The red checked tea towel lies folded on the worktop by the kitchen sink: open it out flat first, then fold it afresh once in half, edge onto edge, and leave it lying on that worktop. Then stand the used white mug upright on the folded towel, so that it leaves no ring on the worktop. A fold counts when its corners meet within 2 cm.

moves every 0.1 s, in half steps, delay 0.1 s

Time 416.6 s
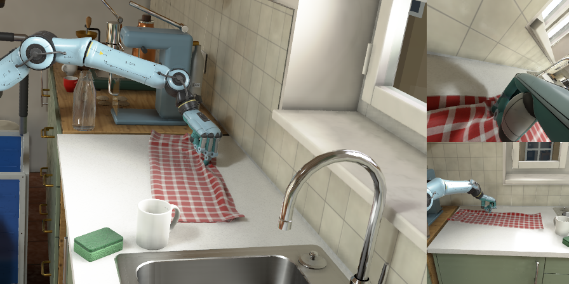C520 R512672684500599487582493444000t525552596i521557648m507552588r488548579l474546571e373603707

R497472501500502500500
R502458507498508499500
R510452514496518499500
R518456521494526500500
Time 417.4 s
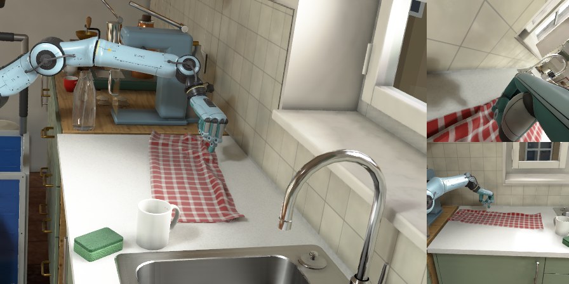C520 R516661688498599483572490431000t525552596i521557648m507552588r488548579l474546571e380609712

hold
hold
hold
R504512518503488499500
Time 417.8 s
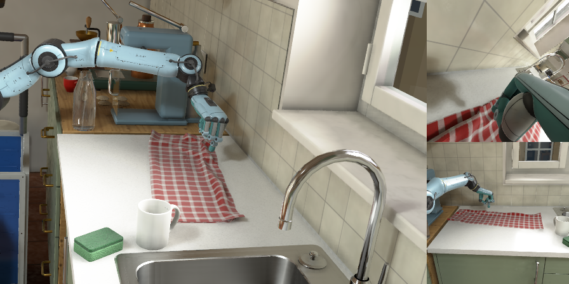C520 R516661688497599483571490430000t525552596i521557648m507552588r488548579l474546571e381610712

R509524533504478499500
R507534534504478499500
R499538521
R488534504
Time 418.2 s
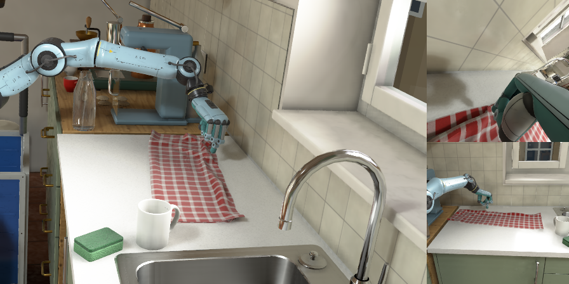C520 R518666693499599485578491438000t525552596i521557648m507552588r488548579l474546571e380609713

R482528498
R481526495
R484524496
R489512496
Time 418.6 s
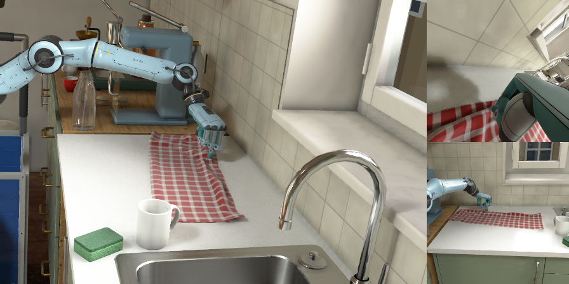C520 R516670692499599485578491438000t525552596i521557648m507552588r488548579l474546571e378607713

R492494497
R496476501
R498464506
R502454513
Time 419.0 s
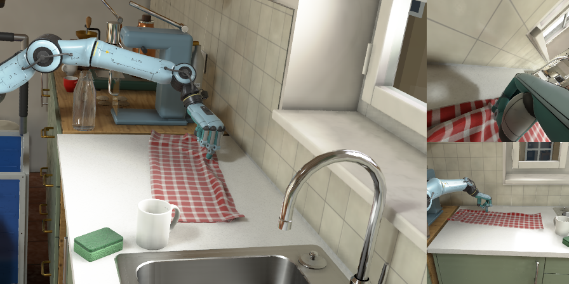C520 R515668692499599485578491438000t525552596i521557648m507552588r488548579l474546571e377606713

R504454518
R505466517
hold
hold
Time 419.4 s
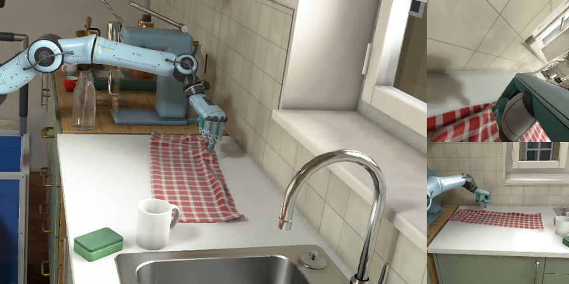C520 R516662695499599485578491438000t525552596i521557648m507552588r488548579l474546571e377607714

hold
hold
hold
R503508510503486499500
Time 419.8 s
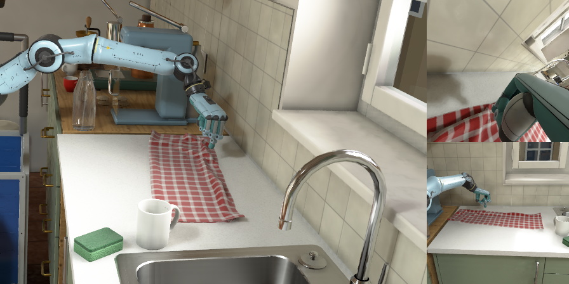C520 R516662695499599485578491438000t525552596i521557648m507552588r488548579l474546571e378607714

R510516519507476498500
R510524520507474498500
R505528515506480500500
R492526505
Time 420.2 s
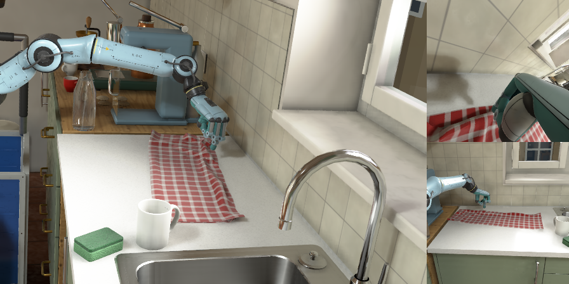C520 R518664698501599488584492447000t525552596i521557648m507552588r488548579l474546571e377606713

R484522498503494499500
R476518496
R473518492
R473518492
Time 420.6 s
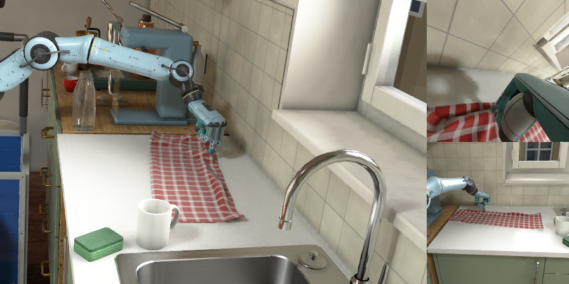C520 R516668698502599489586493450000t525552596i521557648m507552588r488548579l474546571e375604712

R477520494
R482522496
R490518498
R494516500
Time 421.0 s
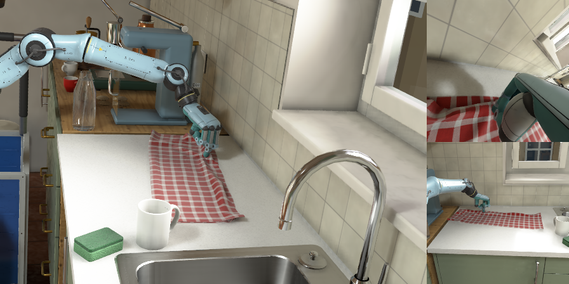C520 R512672697502599489586493450000t525552596i521557648m507552588r488548579l474546571e371602712

hold
hold
hold
hold
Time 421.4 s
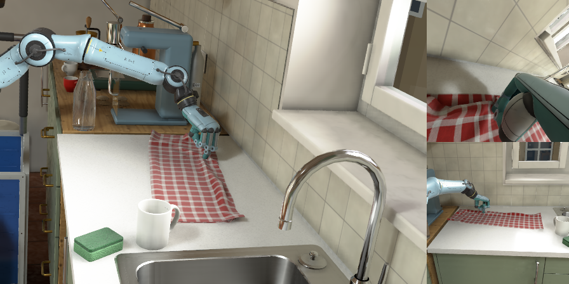C520 R512673697502599489586493450000t525552596i521557648m507552588r488548579l474546571e371602712

R498482499
R499464502
R510456508502494501500
R523462519504488501500
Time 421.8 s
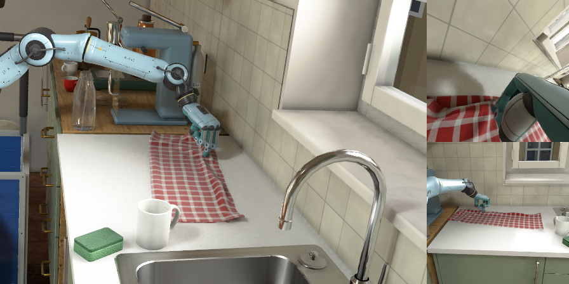C520 R512669697502599489586493450000t525552596i521557648m507552588r488548579l474546571e371602712

R538478529506480502500
R548492537508476503500
R542512532508480503500
R525528520
